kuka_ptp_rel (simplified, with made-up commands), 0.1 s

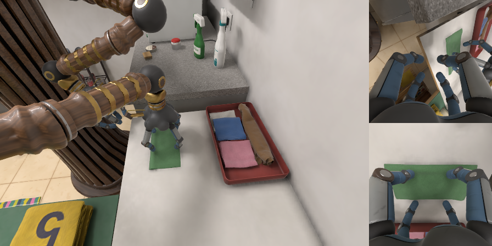R joints 34 83 -108 111 77 -76 11, 582 -70 859, 0 0 -100, 35 94 0, 114, tips 0 -67 179, 66 0 179, 0 67 179, -66 0 179. L joints -13 85 -126 138 48 -109 28, 349 -52 884, 63 7 -77, 47 76 45, 53, tips 0 37 179, 37 0 179, 0 -36 179, -36 0 179. Torso joints 343. Base. Camera 834 -444 1419, -26 62 -74, 94 33 -5

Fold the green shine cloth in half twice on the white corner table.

R: PTP_REL {A1 -0.04, A2 -0.14, A3 -0.16, A4 -0.09, A5 -0.18, A6 0.11, A7 0.02}
R: GRIP(114.3)
L: PTP_REL {A1 -1.50, A2 0.34, A3 -0.68, A4 -0.10, A5 0.31, A6 -0.39, A7 1.48}
L: GRIP(53.1)
